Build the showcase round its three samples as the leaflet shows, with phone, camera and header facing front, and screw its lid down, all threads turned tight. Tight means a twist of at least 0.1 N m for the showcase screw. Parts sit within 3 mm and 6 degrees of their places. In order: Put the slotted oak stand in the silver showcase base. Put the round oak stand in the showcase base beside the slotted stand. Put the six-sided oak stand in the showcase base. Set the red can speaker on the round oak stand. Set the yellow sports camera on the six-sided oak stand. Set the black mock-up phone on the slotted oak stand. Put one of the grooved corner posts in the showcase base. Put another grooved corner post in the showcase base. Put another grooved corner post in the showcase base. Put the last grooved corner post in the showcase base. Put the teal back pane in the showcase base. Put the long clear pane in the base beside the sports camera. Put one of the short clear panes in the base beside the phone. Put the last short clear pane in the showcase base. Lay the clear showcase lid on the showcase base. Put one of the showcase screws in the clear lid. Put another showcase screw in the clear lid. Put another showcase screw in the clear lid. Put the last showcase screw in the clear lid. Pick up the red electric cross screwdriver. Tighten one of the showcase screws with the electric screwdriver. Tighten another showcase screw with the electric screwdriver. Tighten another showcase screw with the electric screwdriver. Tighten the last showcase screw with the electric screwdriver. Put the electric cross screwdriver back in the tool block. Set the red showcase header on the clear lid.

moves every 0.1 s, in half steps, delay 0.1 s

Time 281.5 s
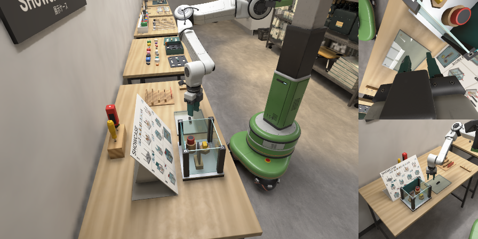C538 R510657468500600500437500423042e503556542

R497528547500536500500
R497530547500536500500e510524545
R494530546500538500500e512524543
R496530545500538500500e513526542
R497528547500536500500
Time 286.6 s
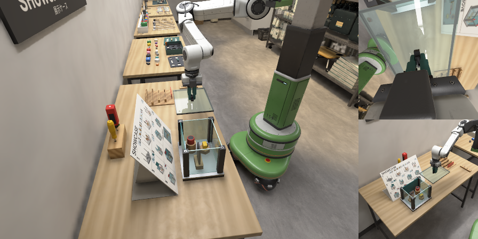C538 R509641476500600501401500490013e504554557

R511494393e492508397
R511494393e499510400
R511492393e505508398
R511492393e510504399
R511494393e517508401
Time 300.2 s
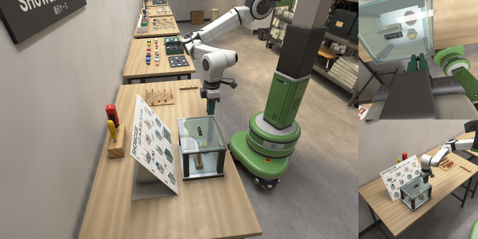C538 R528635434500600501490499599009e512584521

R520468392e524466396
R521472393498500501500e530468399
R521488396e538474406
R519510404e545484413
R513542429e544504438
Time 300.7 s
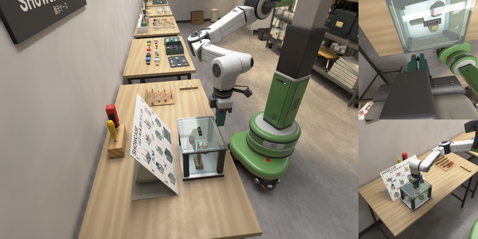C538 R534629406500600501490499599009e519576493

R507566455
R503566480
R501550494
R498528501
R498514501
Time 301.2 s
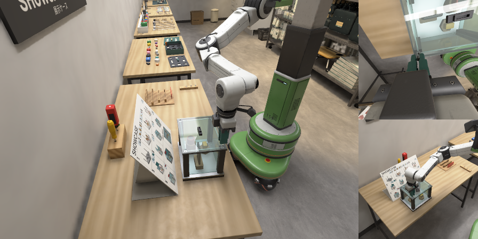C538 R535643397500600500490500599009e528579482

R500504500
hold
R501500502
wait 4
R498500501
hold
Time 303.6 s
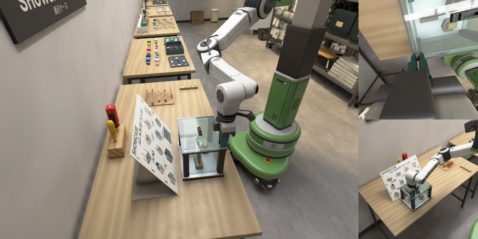C538 R536647397500600500490500599009e529582482

hold
hold
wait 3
R501498502
R500496503497502500500
R500496503
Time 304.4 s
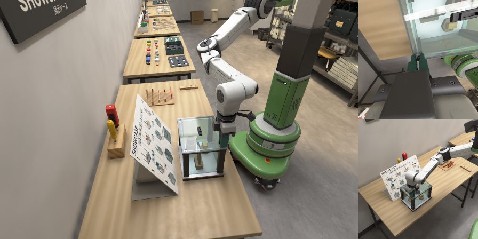C538 R536647397500600500490500599009e529582483

R500500500
R500506500
R500510500
R500510500
hold
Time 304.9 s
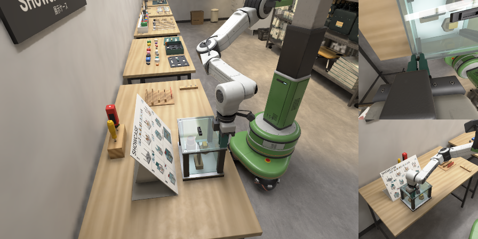C538 R536648397500600499491501600009e529583483

R501502502
hold
hold
R501502502500500500513
hold
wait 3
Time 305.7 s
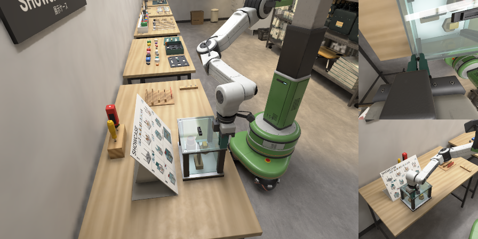C538 R536649397500600499491501600010e529583484

hold
hold
hold
R500474500
R500448500
R498428504
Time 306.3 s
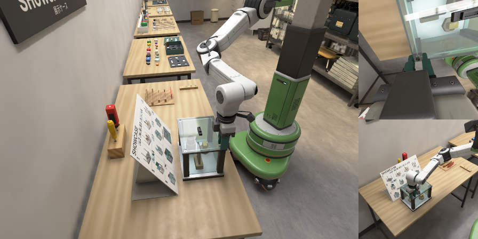C538 R536647397500600499491501600023e529583484

R498428514500500500516e476468508
R494452536e470484530
R491480559e466504552
R487506584502500499500e464524576
R484516601e464532593
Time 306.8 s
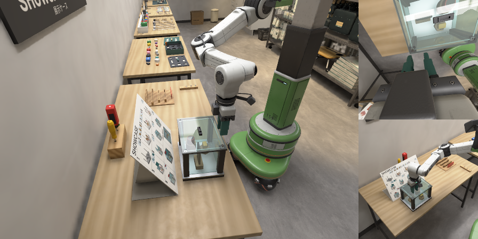C538 R535634405500600498491502600034e522579490

R483520609e468534602
R484520611e475532605
R482522612e483530606
R482522612e489528607
R483520609e494522608
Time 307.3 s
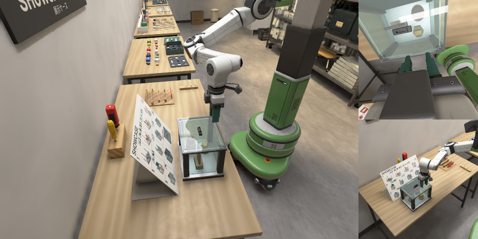C538 R530639433500600499491501600039e514587517

R483522609
R481520610503500500500
R484522611e513510609
R483520609e517502611
R481520610e522498612
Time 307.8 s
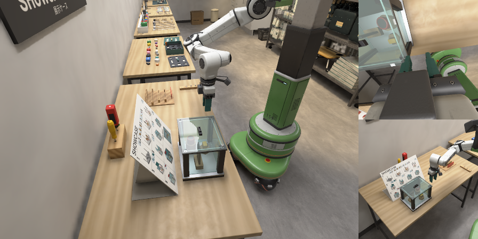C538 R526644462500600499491501600039e516593547

R483520609e529496612
R483520609e535490610
R483520609e543486607
R483520609e548482604
R483522609e552476598
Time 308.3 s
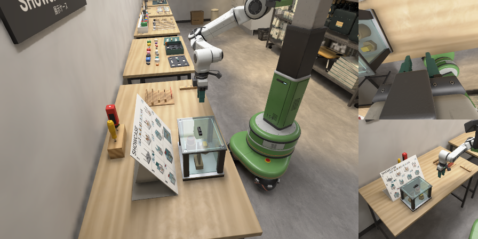C538 R521650491500600499490501600039e524591577

R483520609
R483520609
R483520609
R483520609
R482520612e561460567
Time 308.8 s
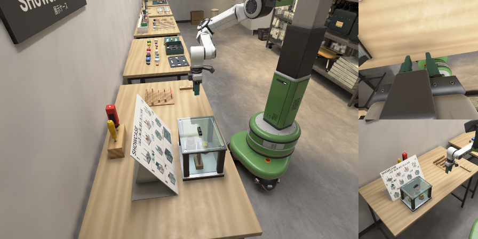C538 R517655520500600499490500600039e540584602

R484520611
R483520609
R483520609
R481520610502500499500
R483520609
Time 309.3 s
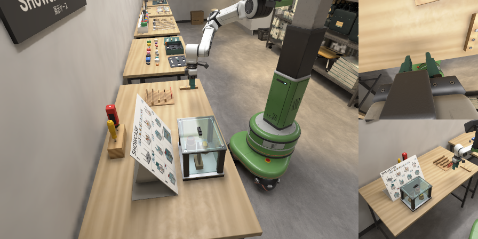C538 R512661549500600500490500600039e557575617

R483520609e539464526
R483520609
R483520609
R483520609
R482520607
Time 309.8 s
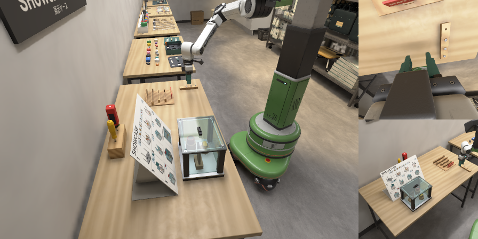C538 R507667579500600500490500600039e568567623

R485524595
R486528577e503500500
R492534547e495510496
R496534522501498502500
R501524504
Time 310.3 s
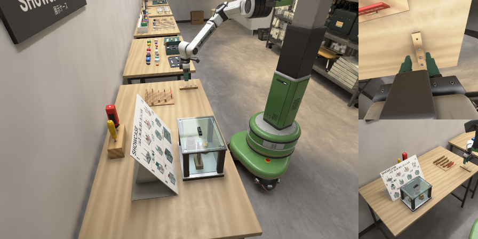C538 R504674601500600500490500600039e570566624

R498510501
hold
R500500500
hold
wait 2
R502514499
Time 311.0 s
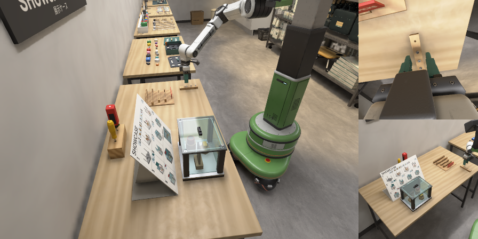C538 R504677602500600501490499599039e570569624

R503528498e507532493
R504538495e513550488
R505538496e511546487
R502534499500502500500e502532489
R502526499
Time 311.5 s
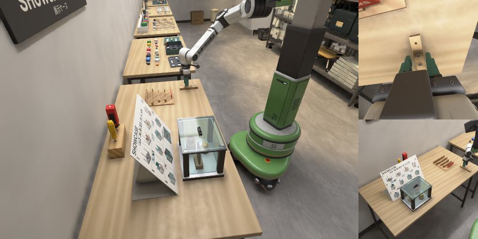C538 R504684601500600500489500599039e572577622

R500514500
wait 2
R502498499500500500461
hold
R500500500
hold
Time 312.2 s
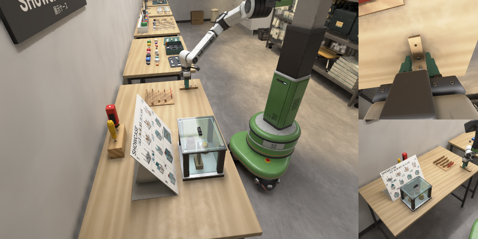C538 R505688601500600500490500600039e572579621

hold
hold
hold
hold
hold
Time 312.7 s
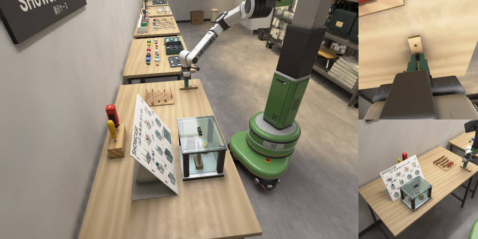C538 R504688601500600500490500600010e572579621

hold
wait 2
R500480500
R500462497
R504464485
R507476465
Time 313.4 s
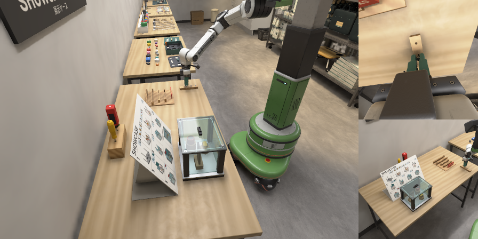C538 R504683601500600501490499600010e573577622

R511478437
R516474417
R518472403e488506494
R518472398
R518472395
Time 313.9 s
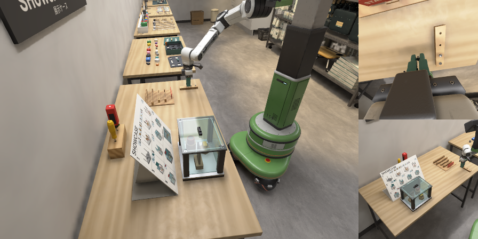C538 R508676581500600501490499600010e572577622

R518470395
R519470397
R519470397
R518470395e453522472
R518470395
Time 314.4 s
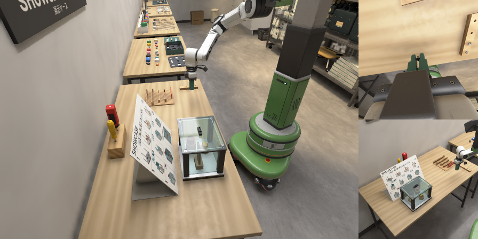C538 R513669553500600500490500600010e566583617

R518470398
R519470397
R519470397
R518470395
R518472395
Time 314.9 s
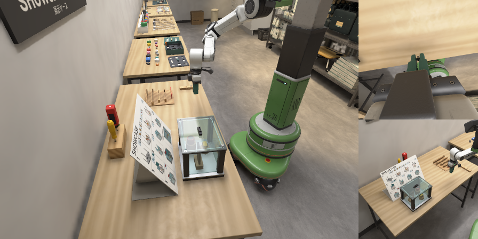C538 R518661526500600501490499600010e551591606

R518470395e439526426
R518470398
R518470398500498500500
R519470397e446520408
R519470397e432492406
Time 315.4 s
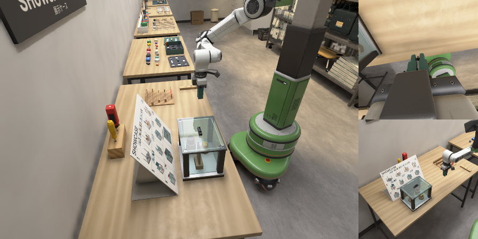C538 R522653498500600501490499599010e536599585

R518470395e430478403
R518470395e430466400
R518470395e443470398
R516468397e461482395
R519470397e465474394
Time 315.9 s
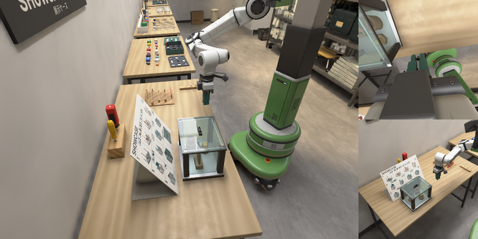C538 R527645470500600501490499599010e518594558

R518472403e466458399
R515482415e479468416
R512496435497500500500e496490436
R506512461
R503522483
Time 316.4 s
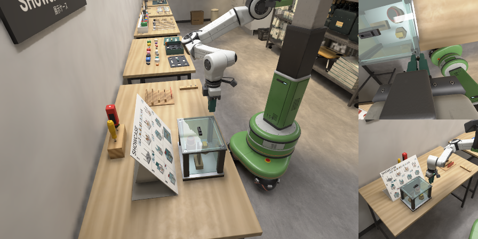C538 R531641448501600500490500599010e512587533

R501520494
R502512499
hold
hold
hold
hold
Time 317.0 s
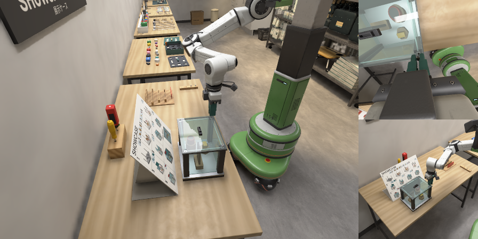C538 R531644447501600500490500599010e513589531

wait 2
R498502501
R498506501
R498510501
R498510501501500502500
R500508500
R500508500
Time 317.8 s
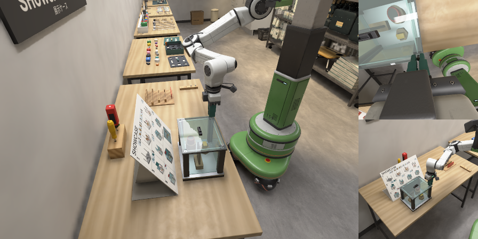C538 R531646447500600500490500599010e513590531

R500508500
R500510500
R501508502
hold
R500500500
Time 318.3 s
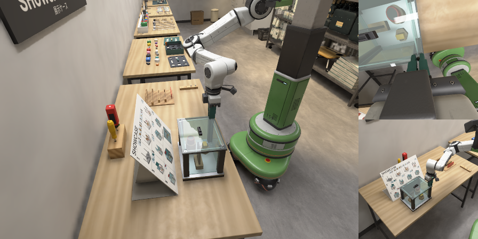C538 R531648447500600500490500599010e514591531

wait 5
R501500502500500500513
hold
hold
hold
hold
R500498500
hold
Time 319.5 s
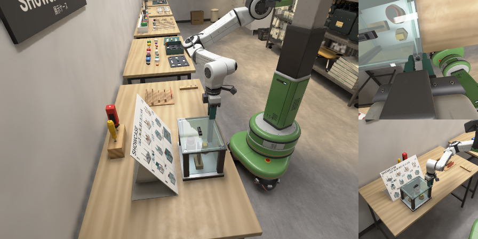C538 R531648447500600500490500599023e514591531

hold
hold
R500476500
R500452503500500500516
R499448508
R498462521
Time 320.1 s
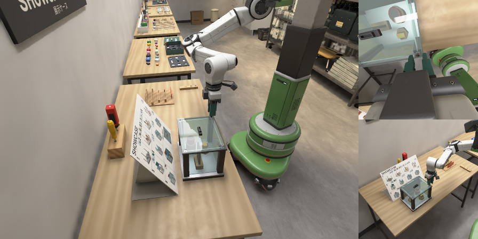C538 R531642447500600500490500599023e513589531

R496486545e495494548
R493510572e502504575
R488524593e510510599
R488528605e518512610
R488528610e526506617
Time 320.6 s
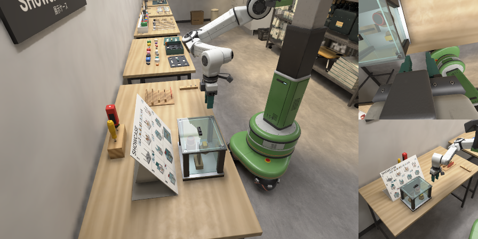C538 R529642465500600500490500599039e513589546

R488528610e532500615
R487528608e538494613
R487528608e544488611
R488528610e550482610
R488528610e556480605
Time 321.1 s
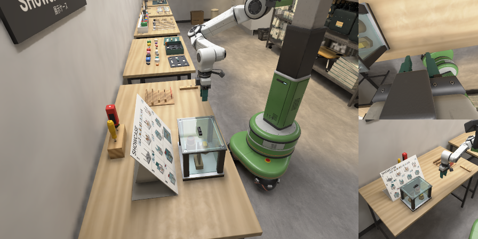C538 R525650494500600500490500599039e523588577

R487528608e560474600
R487528608e563468593
R487528611e565464586
R487528611e569464578
R487528608e569466568
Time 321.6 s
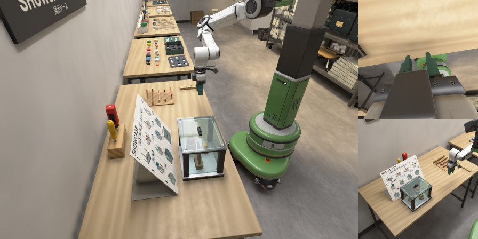C538 R522658523500600500490500599039e539581602

R487528608e566462561
R488528610
R488528610
R487528608
R487528608
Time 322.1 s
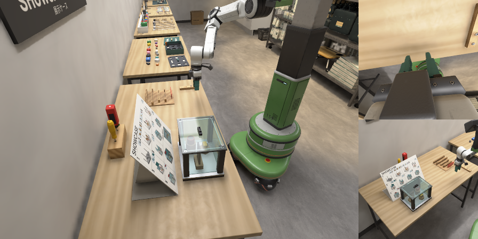C538 R519665552500600500490500599039e557572618

R487528608e556482526
R487528608e564504520
R485528609e571520516
R487528608e554514510
R489526604500500500500e544514505
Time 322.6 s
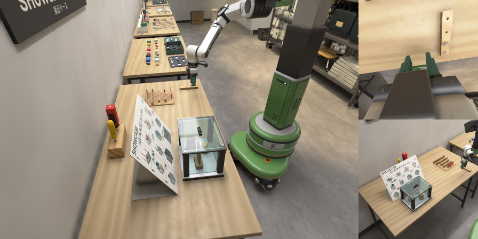C538 R515673581500600500490500599039e573570624

R487524598e536518501
R492520575e523512501
R494512549
R497506527
R498502511
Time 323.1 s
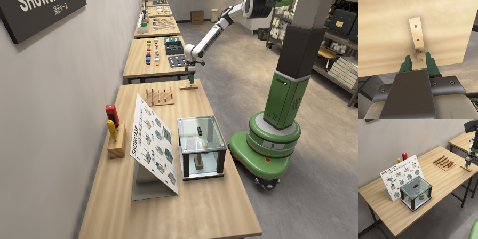C538 R513678601500600500490500599039e581572625

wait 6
R502500499
hold
hold
hold
R500518500
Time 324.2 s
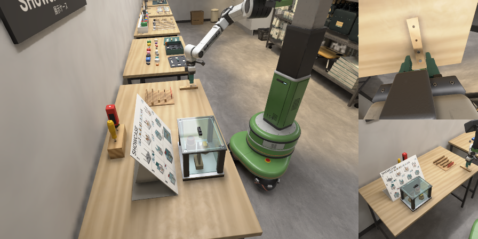C538 R513679602500600500490500599039e581572625

R500538500
R500546500e501544484
R500538500e511550482
R500522500e511536487
Re504514495
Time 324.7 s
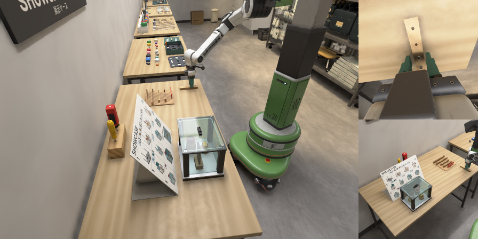C538 R513688602500600500490500599039e582580622

hold
R500498500500500500461
hold
hold
hold
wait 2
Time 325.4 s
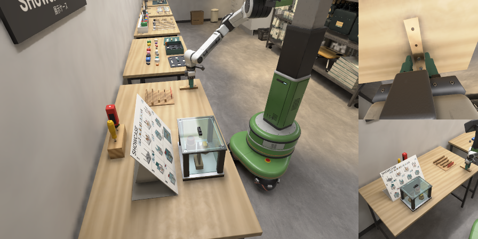C538 R513688602500600500490500599030e582582622

hold
hold
hold
hold
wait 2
R500480500
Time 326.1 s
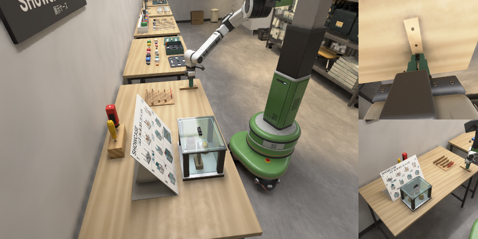C538 R513688602500600500490500599009e582582622

R500464497
R498464484
R496476464
R492478434
R488474412
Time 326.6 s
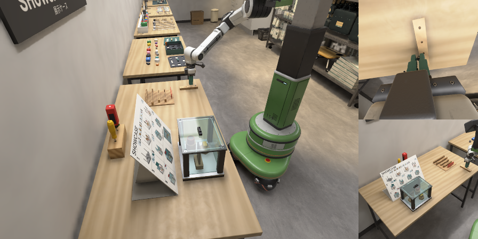C538 R513681596500600500490500599009e583579623

R487472401
R486472396
R487470393
R487470393e444518477
R487470393e438516473
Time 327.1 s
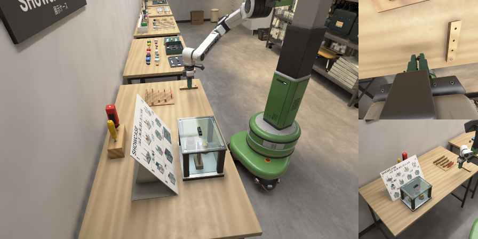C538 R509673569500600500490500599009e574584619

R487470393
R487470393
R487470393
R487470393
R487470393
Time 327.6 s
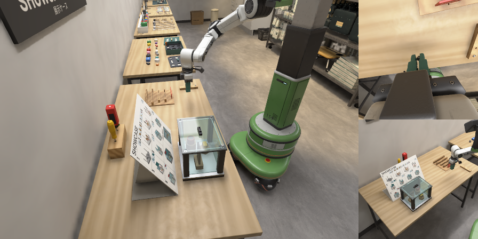C538 R505665541500600500490500599009e557590610

R487470393e428516438
R487470393e428512431
R485470395500502500500e432512426
R487470393e435512421
R485470395e437508417
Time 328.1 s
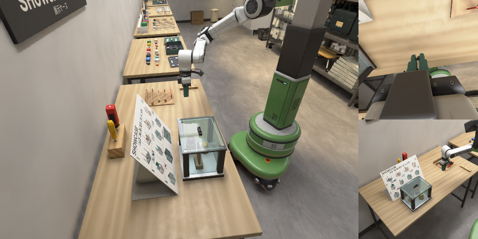C538 R502657512500600500491500600009e538594592

R487470393e441502415
R488470395e444498412
R488470395e449492409
R485470395e452488406
R487470393e457484403
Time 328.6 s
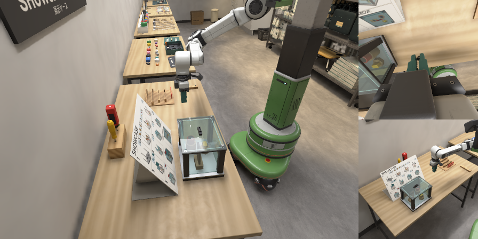C538 R498649484501600501491500600009e522594569

R487470393e463482401
R485468395e468476402
R486470396e473472401
R488472398e480470404
R490482411
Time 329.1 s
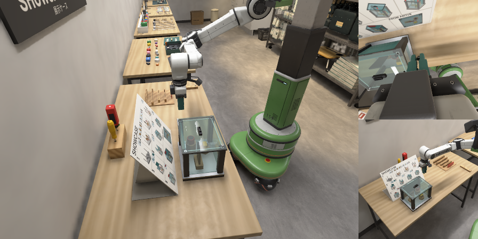C538 R494642456501600501491499600009e513588542

R492494431
R495512462
R497522482
R499522496
R499512498
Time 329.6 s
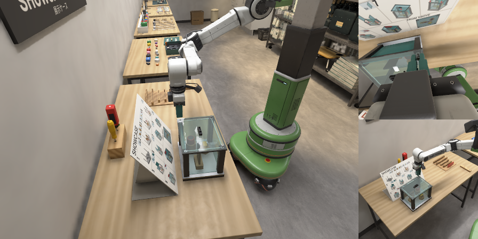C538 R492643443501600500491500600009e512586527

hold
hold
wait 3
R501498502
hold
hold
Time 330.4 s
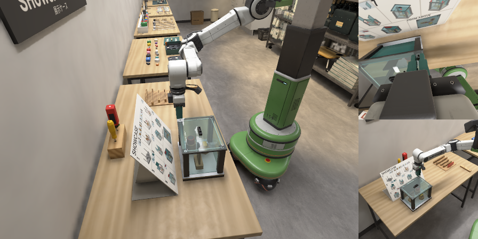C538 R492644443500600500491500600009e512586527

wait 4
R503502500
R507504500
R507506500498498501500
R504508499
R503510500
R500510500
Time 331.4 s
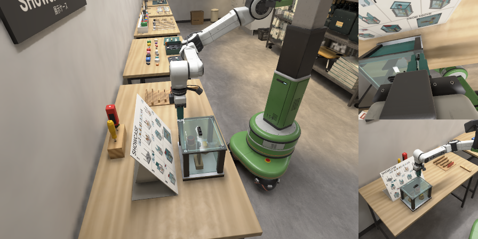C538 R493646443500600499490501599009e513588527

R500510500
R500510500
R500508500
hold
hold
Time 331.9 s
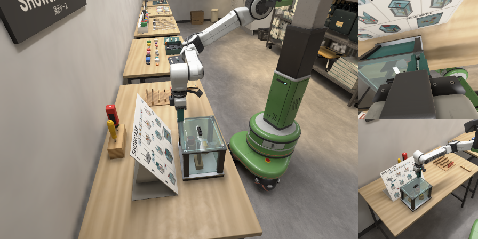C538 R494648443500600500490500599010e513589527

R500500500
hold
hold
hold
R500500500500500500513
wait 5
